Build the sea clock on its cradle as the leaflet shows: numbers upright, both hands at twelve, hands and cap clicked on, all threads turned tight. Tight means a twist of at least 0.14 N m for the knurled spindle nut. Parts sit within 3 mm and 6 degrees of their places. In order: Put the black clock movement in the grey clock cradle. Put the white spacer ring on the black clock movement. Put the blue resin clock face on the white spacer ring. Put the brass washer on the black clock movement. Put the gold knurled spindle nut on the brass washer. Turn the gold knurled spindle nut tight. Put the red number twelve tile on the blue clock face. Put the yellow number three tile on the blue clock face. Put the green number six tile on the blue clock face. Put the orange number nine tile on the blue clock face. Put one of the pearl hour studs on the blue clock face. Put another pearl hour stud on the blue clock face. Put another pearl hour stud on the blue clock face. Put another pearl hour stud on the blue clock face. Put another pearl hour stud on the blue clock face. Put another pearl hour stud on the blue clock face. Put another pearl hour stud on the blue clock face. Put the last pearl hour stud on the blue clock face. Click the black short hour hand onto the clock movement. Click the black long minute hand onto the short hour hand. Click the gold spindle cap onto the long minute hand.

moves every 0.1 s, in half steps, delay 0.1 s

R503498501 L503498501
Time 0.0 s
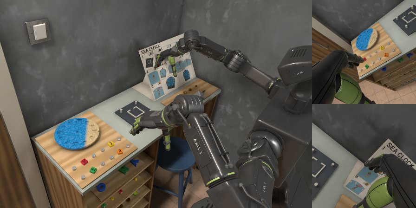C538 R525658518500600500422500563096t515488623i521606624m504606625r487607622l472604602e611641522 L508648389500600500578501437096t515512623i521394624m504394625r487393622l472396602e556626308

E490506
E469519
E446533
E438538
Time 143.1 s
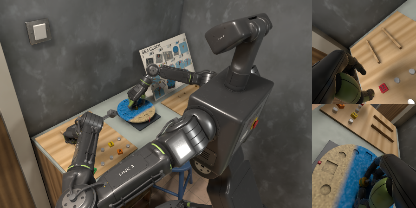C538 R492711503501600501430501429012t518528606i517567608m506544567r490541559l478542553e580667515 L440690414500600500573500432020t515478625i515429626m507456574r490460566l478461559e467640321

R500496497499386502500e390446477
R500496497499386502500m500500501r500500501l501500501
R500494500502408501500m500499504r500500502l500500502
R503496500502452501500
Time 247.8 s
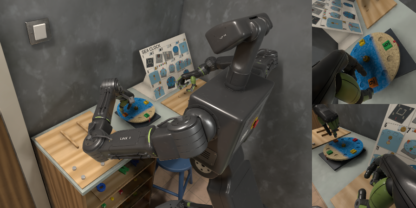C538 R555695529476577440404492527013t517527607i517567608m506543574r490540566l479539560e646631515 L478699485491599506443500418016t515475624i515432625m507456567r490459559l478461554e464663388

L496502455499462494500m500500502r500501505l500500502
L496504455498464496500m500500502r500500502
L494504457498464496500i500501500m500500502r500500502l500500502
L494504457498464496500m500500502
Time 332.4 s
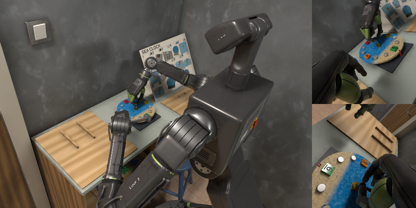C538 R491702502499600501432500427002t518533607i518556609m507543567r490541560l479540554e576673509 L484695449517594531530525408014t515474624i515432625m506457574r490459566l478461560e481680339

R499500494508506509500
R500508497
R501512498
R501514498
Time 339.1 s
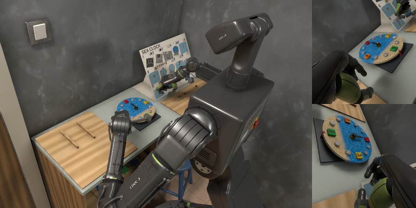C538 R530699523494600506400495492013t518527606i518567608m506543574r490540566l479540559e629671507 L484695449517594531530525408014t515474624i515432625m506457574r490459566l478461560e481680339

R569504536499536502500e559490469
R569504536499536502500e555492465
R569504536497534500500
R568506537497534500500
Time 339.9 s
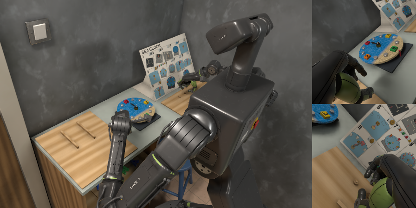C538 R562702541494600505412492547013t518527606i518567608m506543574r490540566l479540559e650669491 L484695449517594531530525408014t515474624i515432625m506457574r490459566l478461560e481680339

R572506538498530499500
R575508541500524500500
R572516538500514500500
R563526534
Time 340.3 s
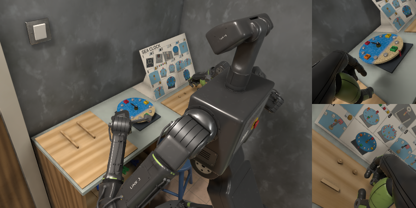C538 R578704550494600505425492566013t518527606i518567608m506543574r490540566l479540559e654671483 L484695449517594531530525408014t515474624i515432625m506457574r490459566l478461560e481680339

R539534522
R515536510
R503522503
hold
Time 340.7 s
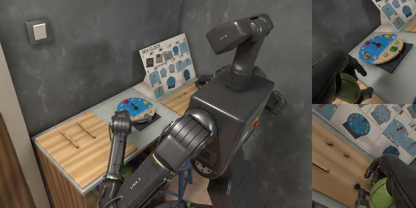C538 R587711555494600505427493568013t518527606i518567608m506543574r490540566l479540559e656671480 L484695449517594531530525408014t515474624i515432625m506457574r490459566l478461560e481680339

R500498497
hold
hold
hold
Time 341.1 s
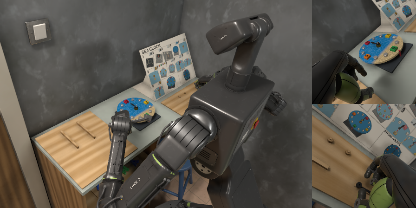C538 R587712555495600505427493567013t518527606i518567608m506543574r490540566l479540559e656671479 L484695449517594531530525408014t515474624i515432625m506457574r490459566l478461560e481680339

R497498497
hold
hold
R498496499
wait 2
R497506500
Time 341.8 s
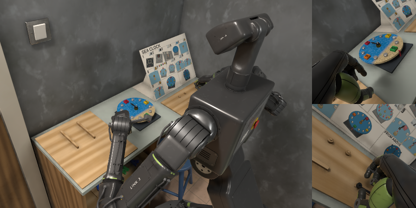C538 R587712555495600505427493567013t518527606i518567608m506543574r490540566l479540559e656672480 L484695449517594531530525408014t515474624i515432625m506457574r490459566l478461560e481680339

R497514500498502499500
R497518500
R498514499500500500500
R498506499
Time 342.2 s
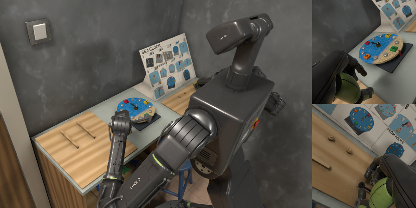C538 R586715555495600504427494568013t518527606i518567608m506543574r490540566l479540559e655672480 L484695449517594531530525408014t515474624i515432625m506457574r490459566l478461560e481680339

hold
hold
Rt500505500i500495500
hold
Ri500495500
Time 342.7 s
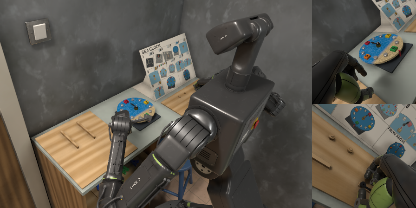C538 R586716555495600504427493568010t518529606i518564608m507543574r490540566l479540559e655673480 L484695449517594531530525408014t515474624i515432625m506457574r490459566l478461560e481680339

Rt500502500i501495500
Ri501495500
Rt500502500i501495500
Rt500503500i500495500
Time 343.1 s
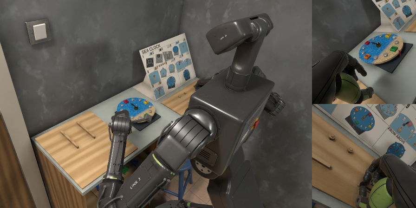C538 R586716555495600504427493568003t518532606i519558608m507543574r490540566l479540559e655673480 L484695449517594531530525408014t515474624i515432625m506457574r490459566l478461560e481680339

Rt500504500i500495500
Rt500500499i500499499
R501500498t501502498i501497498m500500497r500500497l500500498
R501498498
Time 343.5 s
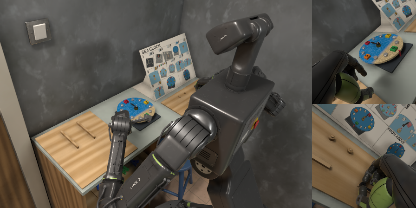C538 R586716555495600505427493568002t517533607i518556608m507543574r490540566l479540559e655673480 L484695449517594531530525408014t515474624i515432625m506457574r490459566l478461560e481680339

R498478499t500504499i500496499m500500497r500500497l500500497
R497456497500498500500t499503499i500497499m500500497r500500497
R488440493500492500500m500500497l500501498
R476436485501482498500r500501498
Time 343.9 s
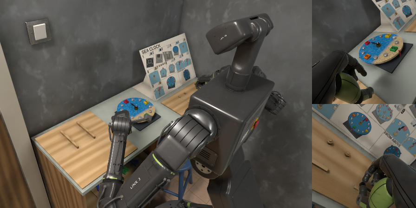C538 R586710555495600504426493567001t517533607i518556609m507544570r490540562l479540556e656671481 L484695449517594531530525408014t515474624i515432625m506457574r490459566l478461560e481680339

R455450473501472498500
R435470462500466497500
R425484456498464499500
R422490457498464499500
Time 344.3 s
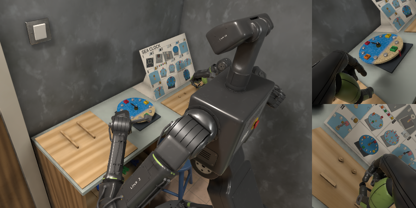C538 R575701549496600504413494550001t517534607i518556609m507544568r490541561l478541555e656666487 L484695449517594531530525408014t515474624i515432625m506457574r490459566l478461560e481680339

R423494455500462500500
R423494455500462500500
R423494455500462500500
R423492455501464498500i501497498e454492550
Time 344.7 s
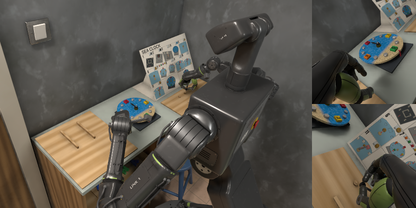C538 R558700540496600502403496524001t517534607i518556609m507544568r490541561l478541555e650662498 L484695449517594531530525408014t515474624i515432625m506457574r490459566l478461560e481680339

R422494454500464500500t501503498i501496497m500500499e443506544
R422494454500462500500r500500499l500500499e433518538
R422494454500462500500m500501498e425528532
R422492454500462500500e417534525
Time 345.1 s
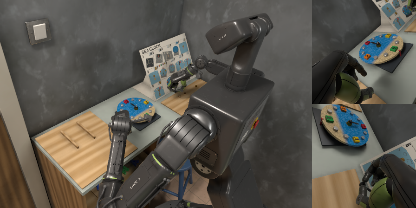C538 R542699530497600502400497496001t518534607i519556608m507544568r490541560l478541554e639662508 L484695449517594530530525408014t515474624i515432625m506457574r490459566l478461560e481680339

R422492454500464500500
R423492455500464500500i501497498
R424494454500462500500i501496498
R424494453500462500500
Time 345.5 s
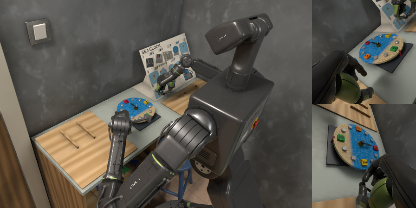C538 R525699521498600501405498468002t518534607i519557608m507545566r490541560l478541554e620669513 L484695449517594530530525408014t515474624i515432625m506457574r490459566l478461560e481681339

R424492453501464498500i500496498
R424492453501464498500
R426494455498464499500r499501499
R426494455498464499500
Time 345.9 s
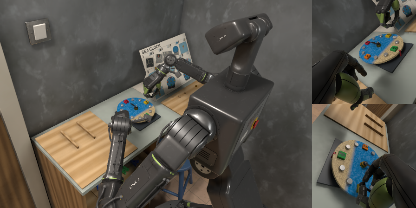C538 R508698511499600500418500443002t518534607i518557608m507544566r490541560l478541554e598672515 L484695449517594531530525408014t515474624i515432625m506457574r490459566l478461560e481681339

R427496456501468498500
R435502460503474500500
R456516472502486501500
R476526485
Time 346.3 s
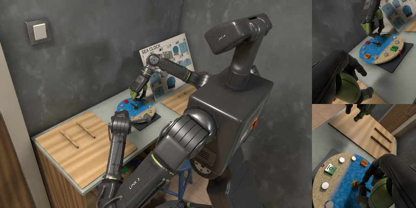C538 R493698502501600500432501426002t518534607i518557608m507544566r490542559l478541554e578670512 L484695449517594531530525408014t515474624i515432625m506457574r490459566l478461560e481681339

R492520494
Rt500502499m500500501l501500500
Rr500500501
Rl501500501
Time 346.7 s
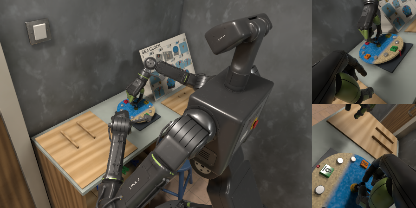C538 R491702501500600500433500426002t518534607i518557608m507544567r490542559l478541554e575671510 L484695449517594531530525408014t515474624i515432625m506457574r490459566l478461560e481680339

hold
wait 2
R504498501
hold
hold
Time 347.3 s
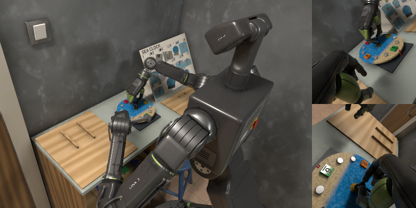C538 R491702501500600500432500426002t518534607i518556608m507544567r490542560l479541555e576671510 L484695449517594531530525408014t515474624i515432625m506457574r490459566l478461560e481680339

hold
R500498497503498503500
R501500496505494507500
R503500497506492508500
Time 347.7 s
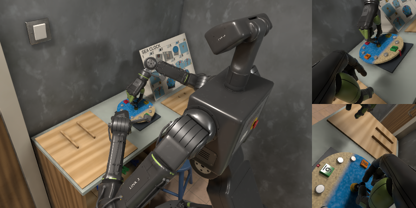C538 R490702501499600502433500425002t518534607i518556608m507544567r490542560l479541555e576671511 L484695449517594531530525408014t515474624i515432625m506457574r490459566l478461560e481680339

R501500498506494508500
R501504498506496505500
R501506498
R503506500500500500500
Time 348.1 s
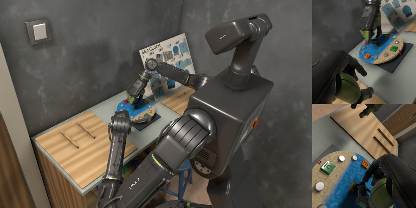C538 R490703501494600506437501423002t518534607i518556608m507544567r490542560l479541555e577672510 L484695449517594531530525408014t515474624i515432625m506457574r490459566l478461560e481681339

R503506500
R503506500
R501506498
hold
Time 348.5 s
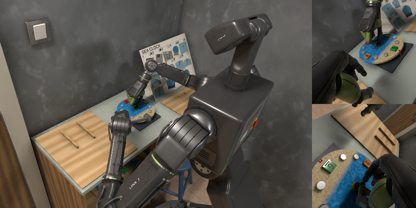C538 R490704501494600506436501423002t518533607i518556608m507544567r490542560l479541555e578673510 L484695449517594531530525408014t515474624i515432625m506457574r490459566l478461560e481681339

hold
hold
hold
R501498498500504500500t499503498m500499501
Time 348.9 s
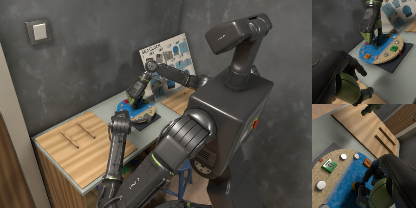C538 R490705501494600506436501423002t518533607i519556608m507544567r490542560l479541555e578673510 L484695449517594531530525408014t515474624i515432625m506457574r490459566l478461560e481681339

R501500498500508500500t499504498i501495498m500499500r500500499l500500499
R501502498t499505497i501495497m500500498r500500498l500500498
R501502498t500506497i501494496r500501497
R501504498t500505498i501494497m500500497l500501498
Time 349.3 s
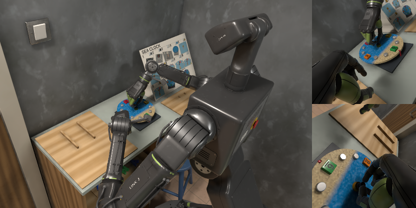C538 R490705501495600506434501425002t517533607i519556608m507544566r490542559l478541553e578673510 L484695449517594531530525408014t515474624i515432625m506457574r490459566l478461560e481681339

R501506498t500504498i501495497m500501498r500501498
Rt500505497
Rt500506497i501494497m500501499l500500499
Rt501507497i502493496
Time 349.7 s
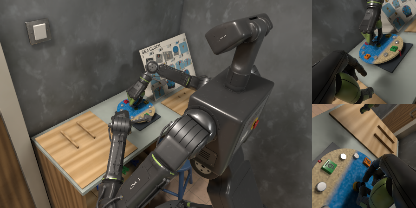C538 R490706501494600506434501425002t517533607i519556608m507545564r490543557l478542552e578673510 L484695449517594531530525408014t515474624i515432625m506457574r490459566l478461560e481680339

Rt501508496i502492495m500500499
R501504498500502500500t501509496i502491495r500500499
R501504498500512500500t501510495i501490495
R501504498500518500500
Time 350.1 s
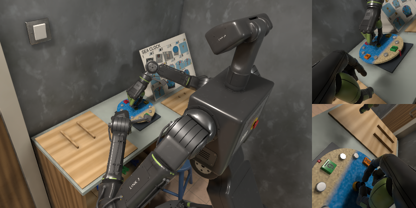C538 R490706502494600506432501426002t517533607i520556608m507545563r490543556l478542551e578673510 L484695449517594531530525408014t515474624i515432625m506457574r490459566l478461560e481681339

R501504498500514500500
hold
hold
R501502498
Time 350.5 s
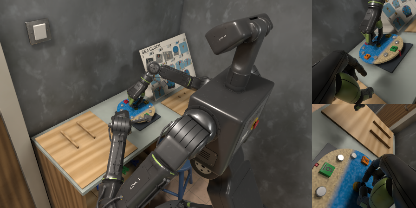C538 R490706501495600506427500432002t516533607i519556608m507545563r490543556l478541551e580675509 L484695449517594531530525408014t515474624i515432625m506457574r490459566l478461560e481681339

R501500498500502500500
R500500500500512500500
R500500500500520500500
R501502498500514500500
